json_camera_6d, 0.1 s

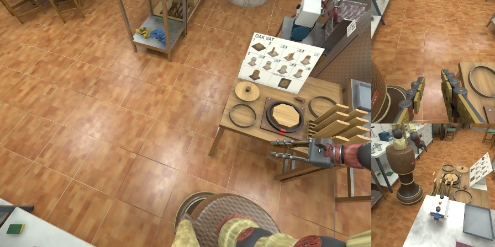R 377 107 705, -62 4 78, 35 -88 32, 31. Base. Camera 1761, 0 -44 -90
{"arm": {"position": [0.377, 0.107, 0.705], "rotation": [-0.699, -0.476, -0.534, 0.353, -0.879, 0.321], "gripper": 0.031}, "base": [0.000, 0.000, 0.000]}

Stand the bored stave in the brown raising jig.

{"arm": {"position": [0.376, 0.107, 0.705], "rotation": [-0.700, -0.475, -0.533, 0.353, -0.879, 0.320], "gripper": 0.031}, "base": [0.001, -0.001, 0.000]}
